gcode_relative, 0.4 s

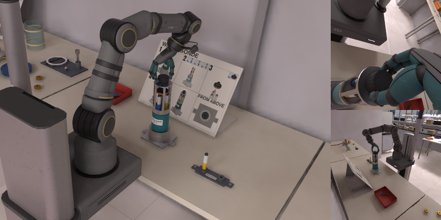R 413 2 274, 9 -7 -99, -77 63 -12, 36, tips 12 15 105, 20 64 106, 5 64 105. Base. Camera -592 -670 889, 71 46 -53, 58 -81 7

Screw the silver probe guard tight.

G91 G1 X0.0 Y0.6 Z-1.0 A0.0 B0.0 C-10.7 S16.7
M100 (thumb) 4.8 33.8 -17.8
M100 (index) -1.9 -21.1 -7.1
M100 (middle) -0.3 -20.1 -8.3
